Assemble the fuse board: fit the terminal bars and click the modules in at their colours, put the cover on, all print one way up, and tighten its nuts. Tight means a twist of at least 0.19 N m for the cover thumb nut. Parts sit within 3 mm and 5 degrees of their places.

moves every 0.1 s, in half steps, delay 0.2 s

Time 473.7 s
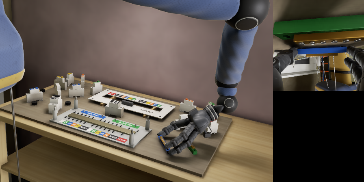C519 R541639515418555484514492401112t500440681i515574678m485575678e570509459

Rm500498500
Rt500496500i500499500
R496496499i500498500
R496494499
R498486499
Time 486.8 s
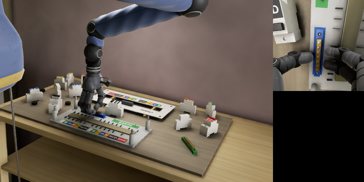C519 R464639569503600499456501410021t500477659i515521661m485521660e546510519

R543438476500512500500
R566450462500518500500e549456427
R584472450500522500500e553452413
R593488447499524502500e551466402
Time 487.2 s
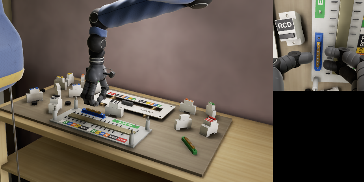C519 R469628566503600499452501412021t500477659i515521661m485521660e551502513

R596496446499524502500e548486392
R596496446500524500500e548494385
R593496447500524500500e542500384
R594498445500524500500e534500384
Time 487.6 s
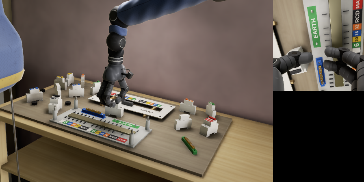C519 R490624555502600499437500422021t500477659i515521661m485521660e562494491

R596496446500524500500
R596498446500526500500
R593498447500526500500
R593498447500524500500
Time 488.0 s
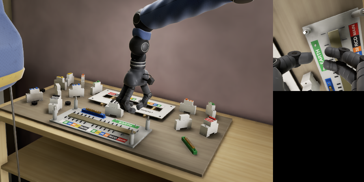C519 R509624544501600499425500434021t500477659i515521661m485521660e570493465

R596498446500524500500
R594498445501524498500
R594500445499524497500
R592506448498524499500
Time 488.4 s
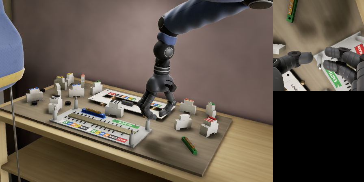C519 R533624531499600499413499451021t500477659i515521661m485521660e573494441

R587520452500524500500
R574532458501520498500
R550542468501512498500
R529540481501508498500
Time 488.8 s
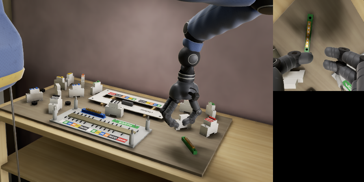C519 R554627520499600499405499468021t500477659i515521661m485521660e572496423

R510530492
R499516497
R496504499
hold
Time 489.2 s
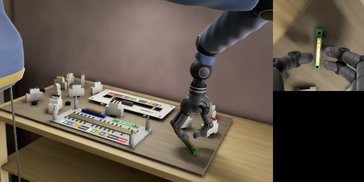C519 R562636515499600500403499475021t500477659i515521661m485521660e571498420

hold
R498506499
R497516501
R497520501
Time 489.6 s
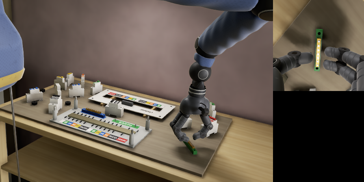C519 R562637515499600500403499475021t500477659i515521661m485521660e571498420

R497518501e502500511
R497518498
R497512498
R497506498
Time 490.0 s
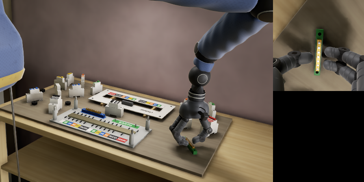C519 R562642515499600500403499475021t500477659i515521661m485521660e572499423

hold
hold
hold
Rt500507500i500494500m500495500
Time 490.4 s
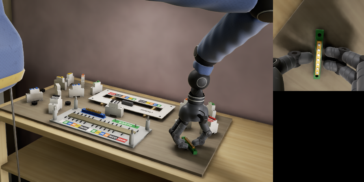C519 R562644515499600500403499475021t500477659i515521661m485521660e572499424

hold
Ri500494500m500495500
Rt500499499i500499499m500500499
Rt500503497i500496497m500497498
Rt500508495i500493496m500493497
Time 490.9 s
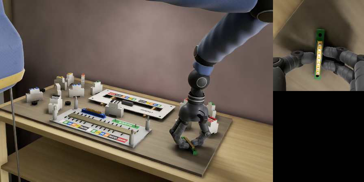C519 R562644515499600500403499475012t500482659i515517661m485517661e572499424

Rt500511493i500491495m500491495
Rt500510494
Rt500511494i500491496m500491496
Rt500510495
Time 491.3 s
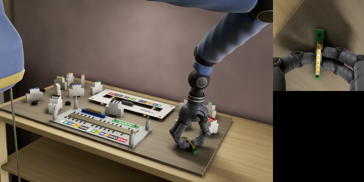C519 R562644515499600500403499475010t500483657i515515659m485516659e572499424

hold
hold
R498494499
R498490499
R497482498
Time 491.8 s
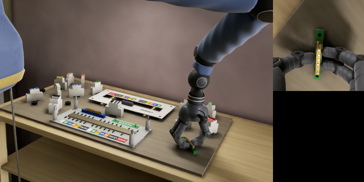C519 R562644515499600500403499475009t500483658i515515659m485515659e572499424

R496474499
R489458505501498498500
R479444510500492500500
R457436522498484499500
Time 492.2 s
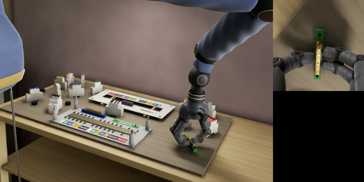C519 R562641515499600500403499475009t500483658i515515660m485515659e572499422

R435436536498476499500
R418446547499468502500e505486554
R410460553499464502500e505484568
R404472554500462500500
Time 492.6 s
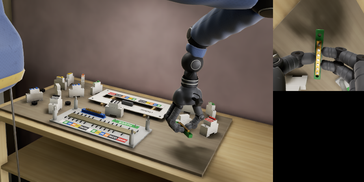C519 R554628520500600500407500464009t500483658i515515660m485515659e572496424

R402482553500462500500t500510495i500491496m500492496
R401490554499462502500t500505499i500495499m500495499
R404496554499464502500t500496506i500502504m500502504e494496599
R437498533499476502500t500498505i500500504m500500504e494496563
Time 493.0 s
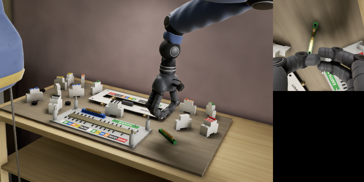C519 R533622532500600500421500439000t500493653i515507656m485508656e573494441

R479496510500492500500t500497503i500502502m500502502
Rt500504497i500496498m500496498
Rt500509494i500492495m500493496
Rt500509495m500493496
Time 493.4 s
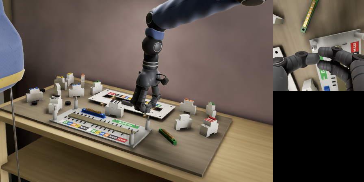C519 R520622540500600499433499426000t500491658i515508660m485508659e572493455

R507496497500504500500t500500499i500500499m500501499
R520496492500512500500t500489502i500511502m500510502
R541500482500522500500t500483503i500515502m500515502
R560510471501530498500i500514502m500513502
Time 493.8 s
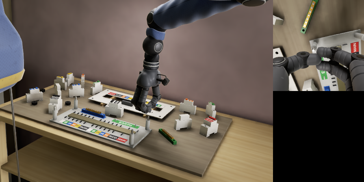C519 R521622539500600499432499427000t500494655i515505658m485506657e572494454

R574524465501536498500m500508501
R574538465500538500500e503510445
R555550475500528500500
R533548486501516498500
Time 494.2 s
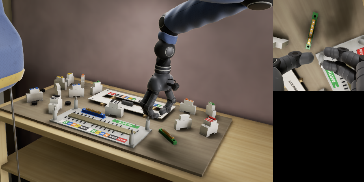C519 R534625534500600500418500443019t500478658i515520660m485520660e573495443

R513536494501508498500
R502522497
hold
hold
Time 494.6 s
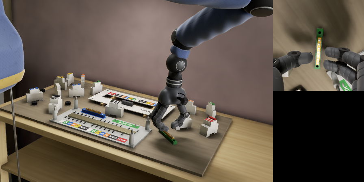C519 R543635530499600500410499456022t500477658i515521660m485521660e573498440

hold
R497498498
hold
hold
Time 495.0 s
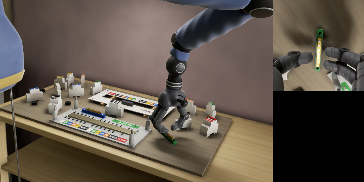C519 R543637530500600500410500456022t500477658i515521660m485521660e573499439

hold
hold
R497506498
R497514498
R496520499
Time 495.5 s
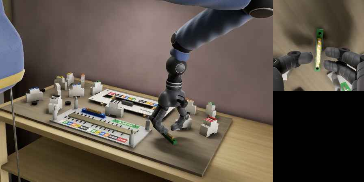C519 R543637530500600500410500456022t500477658i515521660m485521660e573499440

R497520501
R498518499
R498514499
R497506498
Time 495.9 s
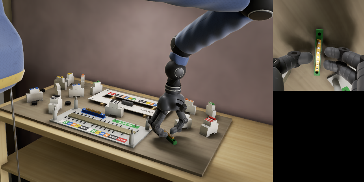C519 R543641530500600500410500456022t500477658i515521660m485521660e572501441

hold
R497496501
hold
hold
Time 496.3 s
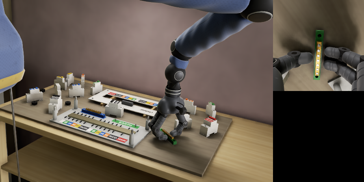C519 R543644530500600500410500456022t500477658i515521660m485521660e572502442

hold
Rt500506500i500495500m500495500
hold
Rt500506500i500495500m500495500
Ri500495500m500495500
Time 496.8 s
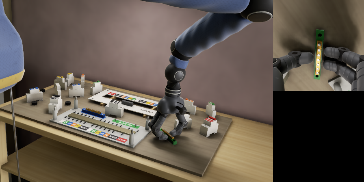C519 R543644530500600500410500456017t500480658i515519660m485519660e572502442

Rt500500499i500498499m500499499
Rt500504496i500495497m500495497
Rt500509493i500492495m500493495
Rt500510494m500492496
Rt500511495i500491496m500491496
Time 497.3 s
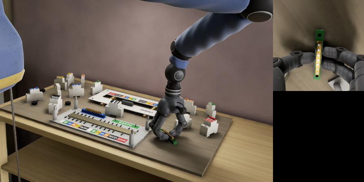C519 R543644530500600500410500456012t500482658i515516660m485516660e572502442

hold
hold
hold
hold
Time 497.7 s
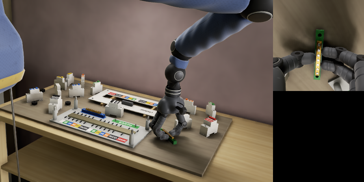C519 R543644530500600500410500456009t500483658i515515659m485515659e572502442

hold
R497494498
R497490498
R498482499
R497470501
R494448501e502480487
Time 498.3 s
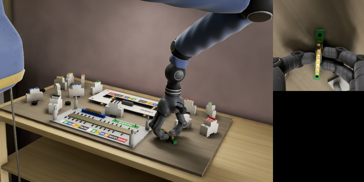C519 R543643530500600500410500456009t500483658i515515659m485515659e572501441

R489428502500498500500e502472482
R468416512500488500500
R445418525500476500500
R421438539498466499500
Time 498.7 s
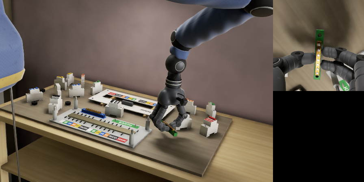C519 R542633530500600501411500455009t500483658i515515659m485515659e573497438

R407464546498460499500e497486580
R398488548497456501500e493492594
R401508547499456502500e487504595
R403528544500458500500e481518600
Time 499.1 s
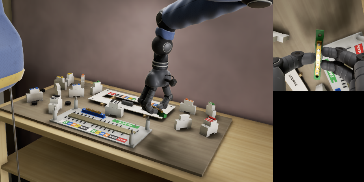C519 R529620537500600501421501438009t500483658i515515659m485515659e572493449

R411542539500462500500e479524597
R433554528500472500500e482528574
R459556518502482501500
R479546506502490501500
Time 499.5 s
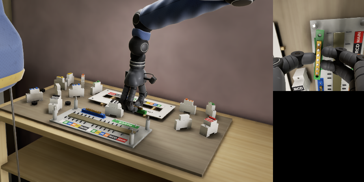C519 R506626548500600500448500414009t500483658i515515659m485515659e568496473

R493528500
R499512497
R498500499
hold
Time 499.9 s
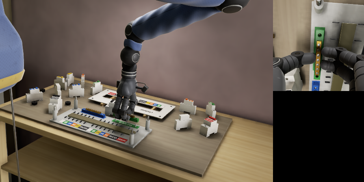C519 R501637550500600500456500410009t500483658i515515659m485515659e566501480

hold
R497502501503500499500
R498508499505502496500
R498510499504502498500
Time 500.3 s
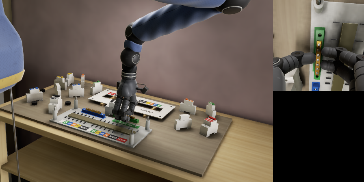C519 R501637551500600500456500410009t500483658i515515659m485515659e566502480

R497508498
R497508498
R498508499
R498510499
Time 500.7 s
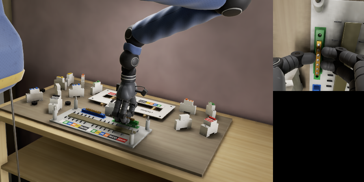C519 R501640551501600503455503411009t500483658i515515659m485515659e566503480

R498512499
hold
hold
hold
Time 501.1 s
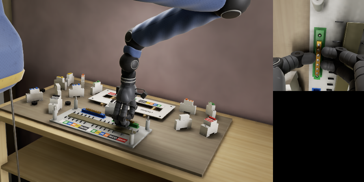C519 R501642551501600503455503411009t500484657i515515659m485515659e566505480

R497498498t500508496i500493497m500493497
R497494498t500503499i500498499m500498499
Rt500499500i500501500m500501500
Rt500498500i500502500m500502500
Rt500497500i500503500m500503500
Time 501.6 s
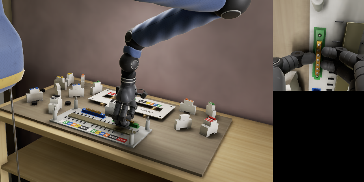C519 R501642551501600503455503411010t500483658i515515659m485515659e566505480

R497496501t500497500i500503500m500503500
hold
Rt500498500i500502500m500502500
R497490498t500493500i500507500m500507500
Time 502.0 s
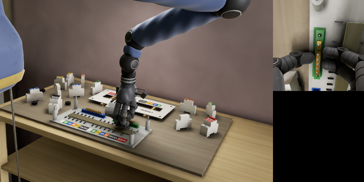C519 R501642551501600503455503411015t500480658i515518660m485518659e566505480

R497478498t500485502i500516502m500515502
R506460499t500483508i500523514m500522514e507474486
R522440500500504500500t500474518i500526518m500526518
R545430501498512499500t500477515i500520513m500521513
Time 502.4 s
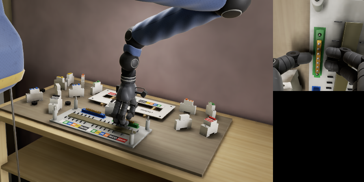C519 R501640551501600503455503411031t500472659i515526660m485526660e566504479

R569432501498518499500i500512506m500512506
R588442501499524502500i500505501
R600458502499526502500e514476440
R606470503497526501500
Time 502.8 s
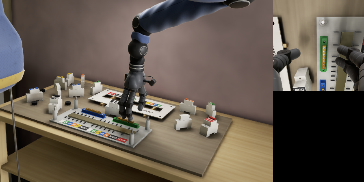C519 R511626551501600503448503414086t500445677i515553678m485553678e569496470

R608480505498528499500
R607488502498528499500
R607492502498528499500
R603496501500526500500e506498480
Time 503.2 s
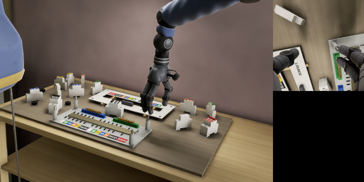C519 R534620552500600501432501427089t500443676i515555678m485555678e571492458

R590496502500522500500
R568500502501518498500
R539506499499512497500
R516504498
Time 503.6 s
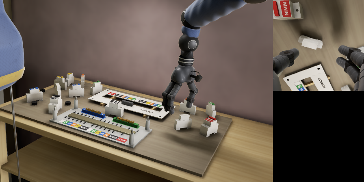C519 R557619552499600500419499442090t500443676i515555678m485555678e572491453

R503500499
hold
hold
R497510501
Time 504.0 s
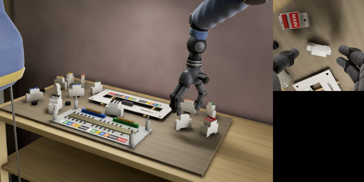C519 R563621552499600500416499446090t500443676i515555678m485555678e572492453

R497524501
R497538501
R497546501
R497544498
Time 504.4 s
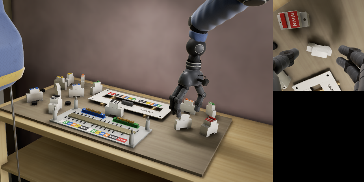C519 R563623553500600500416500446090t500443676i515555678m485555678e572494454

R497536498
R497522498
R497510498
R497502501
